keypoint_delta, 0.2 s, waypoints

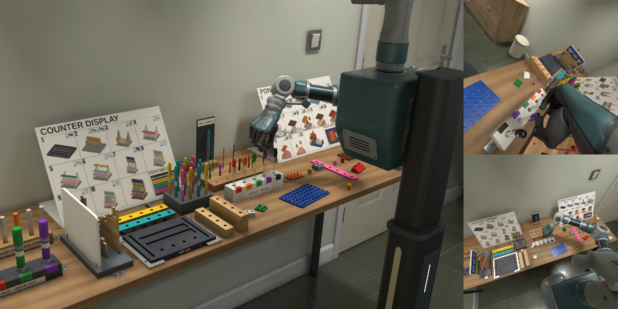R 134 643 1665, -5 100 4, -54 0 -84, 5, tips 17 32 107, 18 61 108, 6 44 72, -10 41 64, -22 40 58. Base. Camera 785, 1 37 93, 100 -4 0

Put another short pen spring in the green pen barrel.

R500500500497499496502499504t500501499i500500500m500500502r500499501l501500501 B500500500
